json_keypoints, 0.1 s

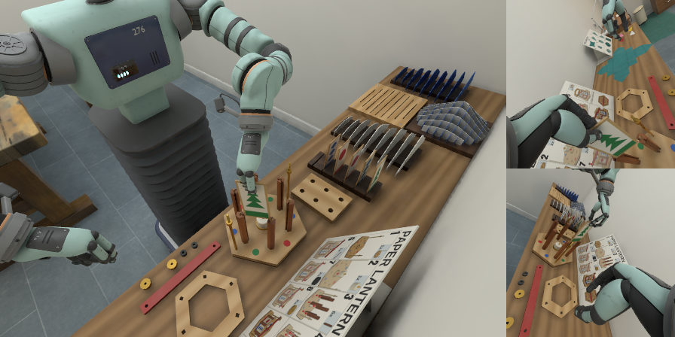R 460 -318 291, 0 0 -100, 64 77 0, 16, tips 13 20 104, 13 60 105, 5 36 62. L 534 -33 291, 0 -1 -100, -62 79 -1, 0, tips 13 -32 104, 17 -43 106, 3 -45 104. Base. Camera 785 -234 689, -51 44 -74, 70 71 -7
{"right": {"points": [459.8, -318.8, 410.7, 448.0, -332.0, 290.6, 471.0, -304.6, 290.7], "thumb": [12.6, 19.5, 104.5], "index": [12.9, 59.6, 105.1], "middle": [5.4, 36.2, 61.9]}, "left": {"points": [533.8, -31.3, 411.3, 527.5, -25.0, 291.2, 539.8, -40.8, 291.4], "thumb": [12.6, -32.1, 104.4], "index": [17.3, -42.9, 105.7], "middle": [3.2, -45.2, 104.1]}, "base": [0.0, 0.0, 0.000]}

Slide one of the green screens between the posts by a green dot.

{"right": {"points": [459.9, -318.7, 410.7, 448.1, -331.9, 290.6, 471.1, -304.5, 290.7], "thumb": [12.5, 18.8, 104.5], "index": [12.8, 59.6, 105.5], "middle": [5.4, 36.4, 61.9]}, "left": {"points": [534.0, -31.2, 411.0, 527.6, -25.0, 290.9, 539.9, -40.8, 291.1], "thumb": [14.9, -40.8, 101.5], "index": [17.1, -40.0, 104.3], "middle": [3.4, -44.3, 104.1]}}
